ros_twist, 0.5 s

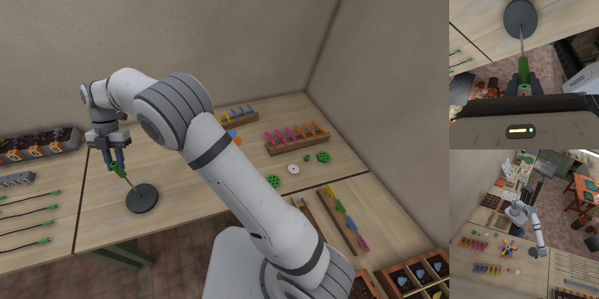R 253 572 262, -49 -10 -86, 19 -98 1, 23. Base. Head 11 53. Camera -4 165 801, 59 12 -80, 20 -98 0

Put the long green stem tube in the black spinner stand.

twist: {linear: {x: 0.001, y: -0.002, z: -0.114}, angular: {x: 0.00, y: 0.00, z: 0.00}}
gripper: {position: 0.016}
cmd_vel: {linear: {x: 0.000, y: 0.000}, angular: {z: 0.000}}
head: {pan: 0.00, tilt: 0.00}
